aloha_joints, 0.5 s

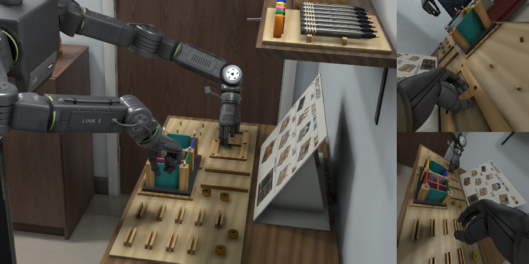R joints 99 67 -111 110 96 -40 -12, 501 -234 160, 0 0 -100, 64 77 0, 16, tips 13 25 104, 20 54 105, 5 53 105, -8 33 55, -18 33 50. L joints 67 29 -81 37 119 -69 -95, 611 226 22, 5 0 -100, -1 100 0, 18, tips 12 -24 104, 19 -54 105, 6 -54 104, -8 -33 51, -17 -33 46. Torso joints 785. Base. Camera 726 -1442 868, -11 89 -44, 99 14 4
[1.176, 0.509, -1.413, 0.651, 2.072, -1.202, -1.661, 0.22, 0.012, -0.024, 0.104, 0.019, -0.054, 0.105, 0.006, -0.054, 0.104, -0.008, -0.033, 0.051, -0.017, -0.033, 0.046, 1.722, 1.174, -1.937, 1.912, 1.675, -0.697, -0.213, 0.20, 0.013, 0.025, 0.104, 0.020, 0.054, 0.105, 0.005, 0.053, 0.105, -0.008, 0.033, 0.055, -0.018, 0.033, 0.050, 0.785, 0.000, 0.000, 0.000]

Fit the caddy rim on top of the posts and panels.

[1.152, 0.606, -1.417, 0.838, 2.055, -1.162, -1.573, 0.04, 0.013, -0.031, 0.103, 0.019, -0.050, 0.104, 0.005, -0.051, 0.104, -0.008, -0.033, 0.048, -0.017, -0.033, 0.044, 1.721, 1.174, -1.937, 1.911, 1.676, -0.697, -0.213, 0.20, 0.013, 0.025, 0.104, 0.020, 0.054, 0.105, 0.005, 0.054, 0.105, -0.008, 0.033, 0.055, -0.018, 0.033, 0.050, 0.785, 0.000, 0.000, 0.000]
